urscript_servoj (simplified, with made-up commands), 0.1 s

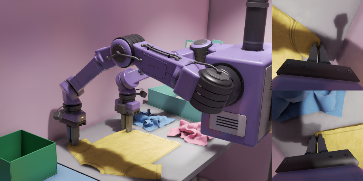R joints 89 17 73 75 -61 -87 -4, 546 -46 14, -1 0 -100, -100 4 1, 10. L joints 109 -5 5 57 13 -61 -67, 632 180 14, 0 0 -100, 100 -4 0, 10. Torso joints 720. Base. Camera -324 1159 625, 54 -79 -29, -82 -57 2
right: servoj([1.5483, 0.2924, 1.2710, 1.3160, -1.0667, -1.5134, -0.0721])
right: rq_move(227)
left: servoj([1.9076, -0.0834, 0.0850, 0.9928, 0.2197, -1.0688, -1.1756])
left: rq_move(227)
set_torso([0.720])
set_base([0.000, 0.000, 0.0000])

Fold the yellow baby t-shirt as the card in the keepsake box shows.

right: servoj([1.5465, 0.2970, 1.2650, 1.3294, -1.0751, -1.5035, -0.0655])
right: rq_move(234)
left: servoj([1.9109, -0.0843, 0.0839, 1.0125, 0.2151, -1.0490, -1.1807])
left: rq_move(233)
